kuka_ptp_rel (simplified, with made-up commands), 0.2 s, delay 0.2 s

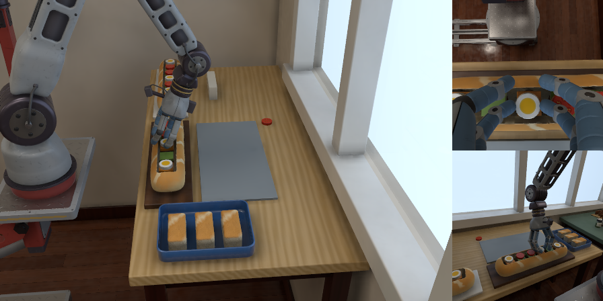R joints -18 22 128 9 53 -79, 574 126 96, -40 0 -92, -1 100 0, 29, tips 18 -23 146, 18 22 146, -18 23 146, -18 -24 146. Torso joints 427. Base. Camera 651 -1032 779, 8 84 -54, 100 -9 0

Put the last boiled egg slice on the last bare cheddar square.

PTP_REL {A1 0.03, A2 0.03, A3 0.02, A4 -0.01, A5 -0.06, A6 -0.03}
GRIP(29.9)
SET_index({index_x 0.0, index_y 1.6, index_z 0.0})
